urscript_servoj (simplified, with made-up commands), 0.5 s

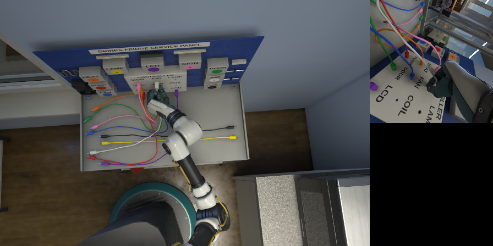R joints 6 27 115 46 -45 -96, 567 -297 213, 92 -25 -31, 25 97 -6, 0, tips 11 39 125, 18 43 123, 7 43 72, -10 40 63, -21 39 57. Torso joints 440. Base. Camera 236 -290 1270, 17 -6 -98, -32 -95 0
servoj([0.0996, 0.4768, 1.9989, 0.8001, -0.7780, -1.6700])
rq_move(255)
set_thumb([0.011, 0.039, 0.125])
set_index([0.018, 0.043, 0.123])
set_middle([0.007, 0.043, 0.072])
set_ring([-0.010, 0.040, 0.063])
set_little([-0.021, 0.039, 0.057])
set_torso([0.440])
set_base([0.000, 0.000, 0.0000])

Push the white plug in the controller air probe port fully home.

servoj([0.1000, 0.4701, 2.0048, 0.7920, -0.7852, -1.6673])
set_thumb([0.021, 0.081, 0.100])
set_index([0.024, 0.013, 0.102])
set_middle([0.007, 0.043, 0.067])
set_ring([-0.010, 0.040, 0.059])
set_little([-0.021, 0.040, 0.053])
set_base([0.000, 0.000, -0.0003])
